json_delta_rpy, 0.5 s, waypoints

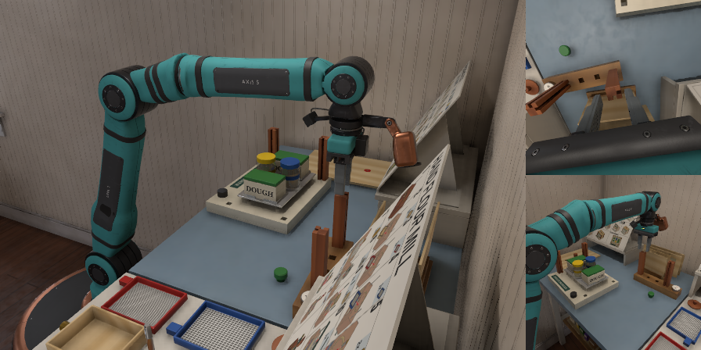R 749 -223 195, 0 0 -100, 30 95 0, 38. Base. Camera 674 -1053 616, -10 89 -44, 99 11 -2

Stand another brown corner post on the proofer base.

{"arm": {"position": {"x": -0.4, "y": 1.2, "z": -60.9}, "rotation": {"roll": -0.1, "pitch": -0.1, "yaw": 0.1}}}
